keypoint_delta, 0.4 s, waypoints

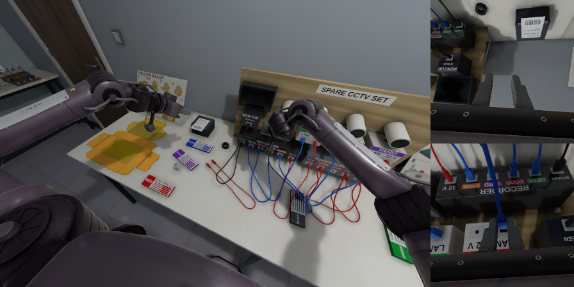R 262 449 480, 26 76 59, -91 0 41, 14. L -126 345 518, 49 62 61, -78 0 63, 28. Base. Head 24 46. Camera 659, 0 72 69, 100 0 0

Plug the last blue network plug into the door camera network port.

R502500505489500505514500494 L500500500 B500500500
